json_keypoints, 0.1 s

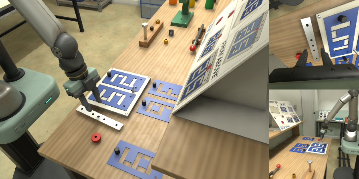R 382 117 71, 25 -5 -97, 22 98 0, 39. Base. Camera 745 -244 600, -34 63 -70, 91 42 -6
{"arm": {"points": [351.4, 123.8, 187.3, 375.5, 88.7, 71.3, 388.3, 146.2, 71.5]}, "base": [0.0, 0.0, 0.000]}

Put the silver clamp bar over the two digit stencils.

{"arm": {"points": [351.4, 116.0, 183.1, 381.7, 82.9, 67.9, 388.7, 141.5, 68.1]}, "base": [0.0, 0.2, 0.000]}
